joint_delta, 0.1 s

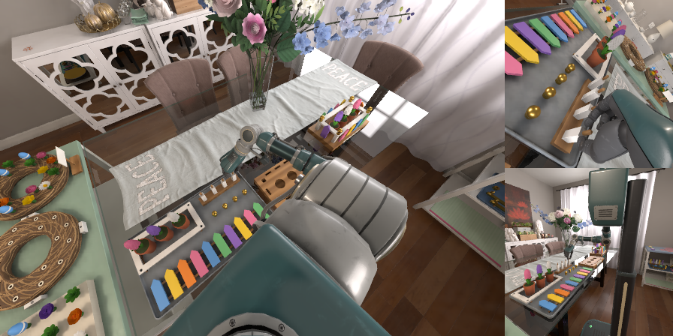R joints -3 41 -5 101 75 -75 -79, 406 -243 89, 13 -2 -99, 12 99 0, 8, tips 15 30 124, 16 62 125, 6 44 74, -10 40 66, -21 39 60. Torso joints 811. Base. Head -46 60. Camera 98 -53 755, 34 -35 -87, -72 -69 0

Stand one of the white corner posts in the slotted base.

R505493493478497508482506t500496501i499505501m500500500r500501500l500500500 B500500500
